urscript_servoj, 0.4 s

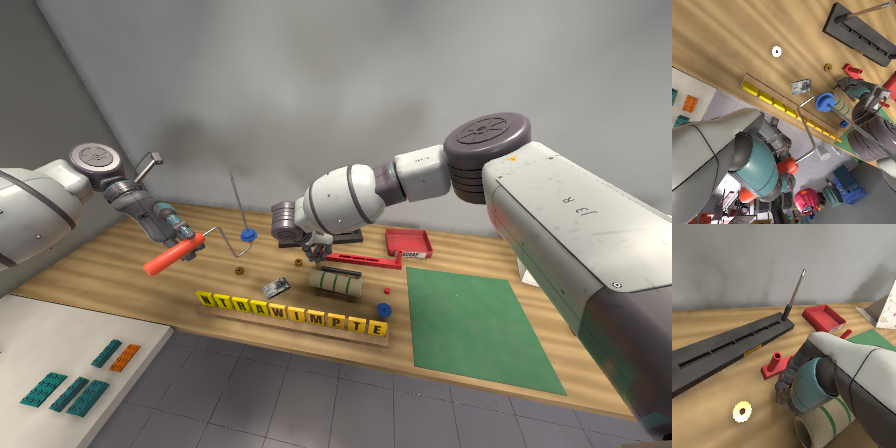R joints 118 15 -120 91 -110 82 -29, 766 -4 865, 10 17 -98, 39 -91 -12, 0, tips 21 49 153, 30 65 155, 6 64 154. L joints 91 59 -62 89 128 -104 87, 610 263 1112, -63 -78 -7, -5 -5 100, 21, tips 22 -36 153, 30 -77 154, 6 -77 154. Torso joints 475. Base. Camera 204 -11 1449, 78 -10 -62, -13 -99 0
servoj([2.0661, 0.2639, -2.0926, 1.5818, -1.9227, 1.4254, -0.4981]) # right
rq_move(255) # right
set_thumb([0.021, 0.049, 0.153]) # right
set_index([0.030, 0.065, 0.155]) # right
set_middle([0.006, 0.064, 0.154]) # right
servoj([1.5863, 1.0368, -1.0884, 1.5611, 2.2376, -1.8136, 1.5239]) # left
rq_move(211) # left
set_thumb([0.022, -0.036, 0.153]) # left
set_index([0.030, -0.077, 0.154]) # left
set_middle([0.006, -0.077, 0.154]) # left
set_torso([0.475])
set_base([0.000, 0.000, 0.0000])

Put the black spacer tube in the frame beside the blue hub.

servoj([2.0365, 0.2623, -2.1063, 1.5713, -1.9486, 1.4073, -0.4852]) # right
set_thumb([0.021, 0.052, 0.152]) # right
set_index([0.030, 0.062, 0.154]) # right
servoj([1.5867, 1.0372, -1.0881, 1.5621, 2.2384, -1.8135, 1.5247]) # left
rq_move(243) # left
set_thumb([0.024, -0.067, 0.142]) # left
set_index([0.029, -0.056, 0.146]) # left
set_middle([0.007, -0.066, 0.150]) # left
set_base([0.000, 0.000, 0.0002])
